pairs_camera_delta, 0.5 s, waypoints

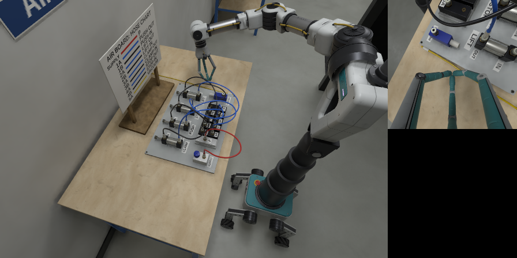R 87 -300 1324, 24 75 62, -90 -7 42, 3, tips 0 -8 200, 7 4 200, -6 3 200. Base. Camera 1841, -1 -56 -83

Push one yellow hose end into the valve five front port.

position x=-7 y=+41 z=+32 rotation rx=-5.1 ry=-1.4 rz=+2.1 grip=-3 thumb thumb_x=+0 thumb_y=+8 thumb_z=-2 index index_x=-9 index_y=-5 index_z=-3 middle middle_x=+9 middle_y=-4 middle_z=-3 | base forward=+0 left=+0 turn_left=+0.0
